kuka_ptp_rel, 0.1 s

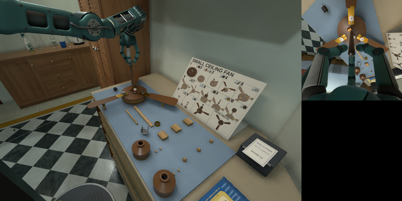R joints -18 67 33 41 -105 88, 610 243 272, 0 0 -100, 48 -87 0, 27, tips 0 -22 152, 19 11 152, -19 11 152. Torso joints 804. Base. Camera 277 -506 566, 43 69 -58, 84 -54 -2

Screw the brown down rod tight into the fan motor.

PTP_REL {A1 0.00, A2 0.09, A3 -0.22, A4 -0.02, A5 0.09, A6 -0.08}
